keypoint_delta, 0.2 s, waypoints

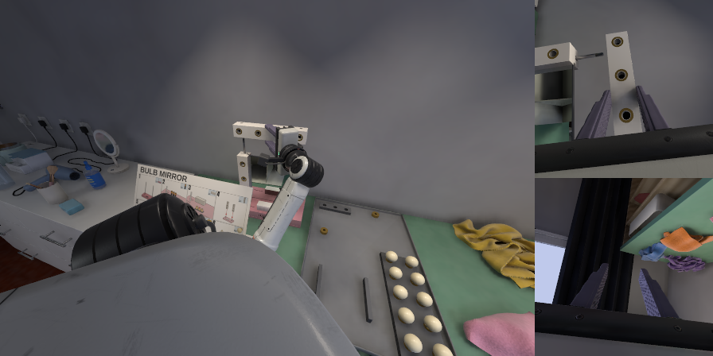R 545 333 -177, 87 50 -2, 2 0 100, 56. L 6 220 607, -32 0 95, 0 -100 0, 44. Base. Head 65 33. Camera 567, 0 55 84, 100 0 0

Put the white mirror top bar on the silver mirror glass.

R500500500 L501502499500510500500490500 B500500500 E499500
